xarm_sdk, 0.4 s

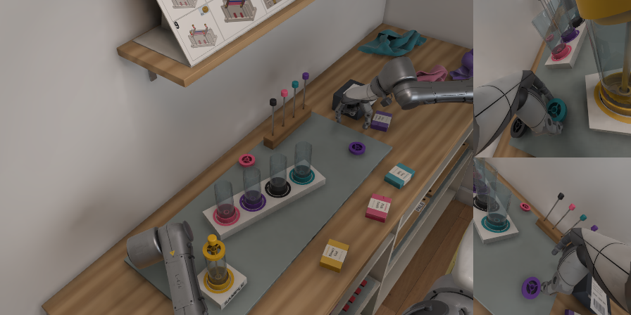R 580 -357 135, 0 0 -100, 98 18 0, 45, tips 12 9 134, 16 93 136, 7 47 80, -11 43 71. L 711 303 34, 0 0 -100, -50 86 0, 33, tips 13 -14 134, 16 -80 136, 7 -47 80, -11 -43 71. Base. Camera 92 701 1084, 50 -52 -69, -76 -64 -6
right.set_servo_cartesian([580.2, -357.0, 135.3, 180.0, 0.1, 100.5])
right.set_gripper_position(367)
right.move_thumb(11.8, 9.1, 133.8)
right.move_index(16.2, 92.6, 135.7)
right.move_middle(7.0, 47.5, 80.1)
right.move_ring(-11.1, 43.4, 71.0)
left.set_servo_cartesian([710.9, 303.1, 34.0, -180.0, -0.3, -149.8])
left.set_gripper_position(272)
left.move_thumb(12.6, -14.2, 134.0)
left.move_index(16.1, -80.4, 135.7)
left.move_middle(6.9, -46.7, 80.3)
left.move_ring(-10.8, -43.3, 71.2)
base.move(0.0, 0.0, 0.0)

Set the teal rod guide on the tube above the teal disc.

right.move_thumb(11.7, 9.5, 133.9)
right.move_index(16.3, 92.3, 135.7)
right.move_middle(7.0, 47.5, 80.2)
right.move_ring(-11.1, 43.3, 70.4)
left.set_servo_cartesian([711.4, 302.8, 61.8, -179.9, -0.3, -149.8])
left.set_gripper_position(136)
left.move_thumb(13.8, -32.4, 131.8)
left.move_index(17.6, -63.7, 132.0)
left.move_middle(6.9, -46.8, 75.2)
left.move_ring(-10.8, -43.4, 66.4)
base.move(0.0, -0.1, 0.0)
